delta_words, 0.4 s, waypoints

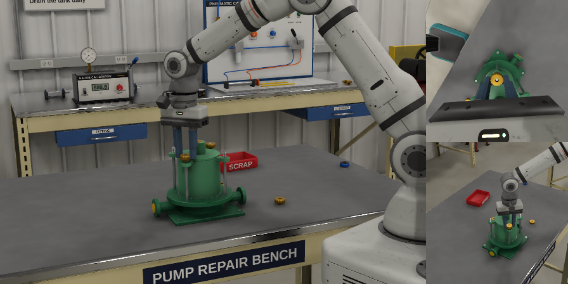R -75 368 1452, 1 100 1, -90 0 43, 28. Camera 544, -1 23 97, 100 2 0

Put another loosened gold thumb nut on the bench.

R left 4 up 4 near 3 tipnear 1 ccw 55 close 10
